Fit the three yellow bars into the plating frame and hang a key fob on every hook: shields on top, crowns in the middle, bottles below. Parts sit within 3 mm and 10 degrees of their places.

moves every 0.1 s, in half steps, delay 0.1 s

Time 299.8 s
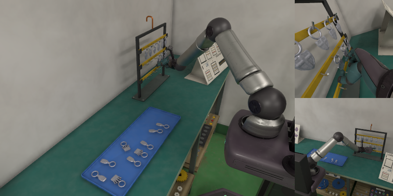C533 R517635572422543545549497587020t517523606i517571608m506544568r490540559l478541554e573555467

Rm500499504r500500502l501499504
Rm500499503r500500502
Rr500501503
R502498497m500500501r500500502l500500501
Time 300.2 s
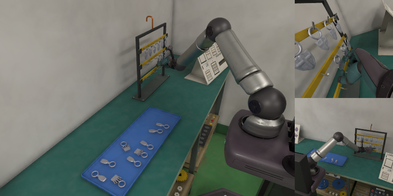C533 R517635572422543545549497587020t517523606i517571608m506543573r490540564l479539558e573555467

R509498492l500500501
R517498485498498499500t499498500i499502500r500500501
R525500471490496500500
R525502451478494498500
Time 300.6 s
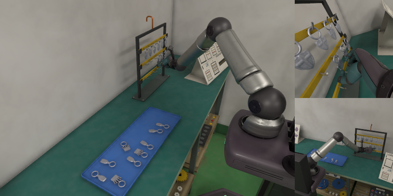C533 R518635571422543545549497587020t517522606i517572608m506543574r490540566l479539559e573555467

R516510421458492498500
R501520392440488496500
R485526369428488495500
R473530355425486492500
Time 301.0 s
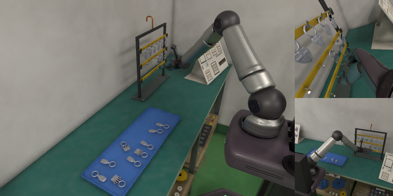C533 R521637563421550536546510588023t516521606i516573608m506543574r490540566l479539560e580547463

R462530349427488489500
R456530347430490486500
R452528346434492484500
R451528348441494482500e455480457
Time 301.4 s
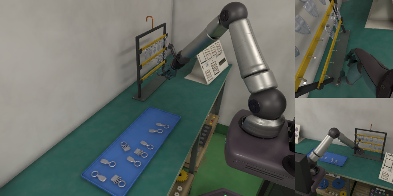C533 R516643536422563504542546578023t516521606i516573608m506543574r490540566l479539560e580539456

R449528347446496481500
R446528347452498478500
R444528347458498475500
R442528346464500472500
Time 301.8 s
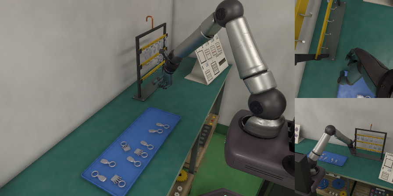C533 R508648510429568482546564562023t516521606i516573608m506543574r490540566l479539560e573536448

R442526346470500470500
R441526348475502468500
R441526348481502465500e423512436
R440526349487504462500e419518432
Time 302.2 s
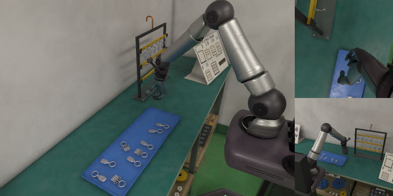C533 R498653485440574469557566549023t516521606i516573608m506543574r490540566l479539560e560536439

R439526347493504459500e416526425
R436526347497504458500
R436528347504504455500
R436528347508504451500
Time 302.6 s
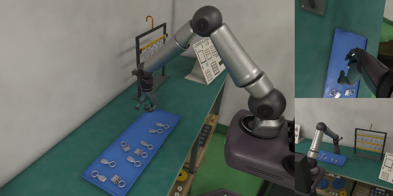C533 R489658460457584465571555544023t516521606i516573608m506543574r490540566l479539560e547539427

R436530347516504447500
R438532351520504445500
R445536366524502446500
R453538388524502450500
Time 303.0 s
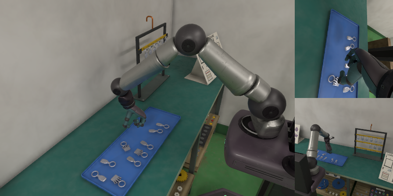C533 R479663435483595472585528545023t516521606i516573608m506543574r490540566l479539560e531551411

R468538420518500463500
R479534448513500477500
R491524475
hold
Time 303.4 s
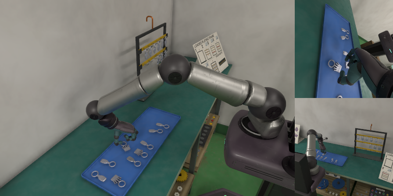C533 R473669420506599484589502546023t516521606i516573608m506543574r490540566l479539560e520570400

hold
R502500501500500500500
hold
hold
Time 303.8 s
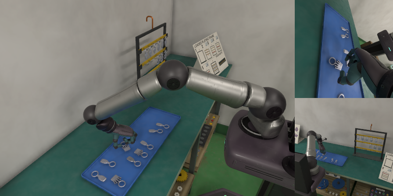C533 R472671419508599485589500546023t516521606i516573608m506543574r490540566l479539560e519573399

R504498501
hold
hold
hold
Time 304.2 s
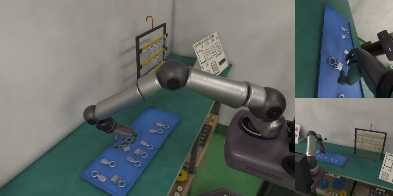C533 R473671419508599485589500546023t516521606i516573608m506543574r490540566l479539560e519573399

R502498501
hold
R502506501
R503518502500498500500
R504530501500496500500
R504534501
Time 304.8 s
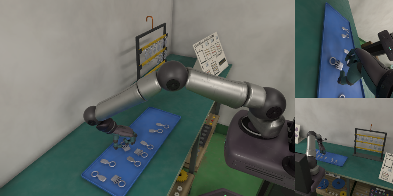C533 R473673419508599485588500547023t516521606i516573608m506543574r490540566l479539560e519573399

R504530501
R503524502
R502516501
hold
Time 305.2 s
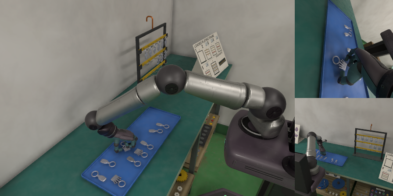C533 R473678419508599486588500548023t516521606i516573608m506543574r490540566l479539560e518577398

hold
hold
Rt501505500i501495500
R503502500
hold
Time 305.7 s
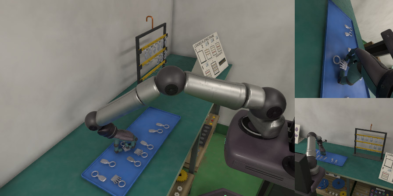C533 R473678419508599486588500548021t517522606i517573607m506543574r490540566l479539560e517578399

R503502500t500502500i500496501
Rt500501499i500497500m500500499r500500499l500500499
Rt500505498i501493498m500500497r500500497l501500497
Rt501510496i502490496
Rm500500497r500500497l501501497
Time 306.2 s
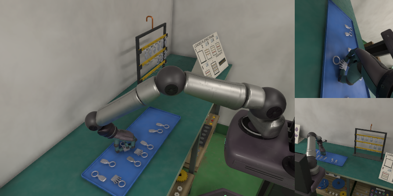C533 R473679419508599486588500548016t517525606i517568607m506543572r490540564l479539558e517578399

Rt501511497i502489497m500500497r500500497l501501497
Rm500500497
Ri502489496m500500497r500500497l500500498
Rt501511496m500500497l500500498
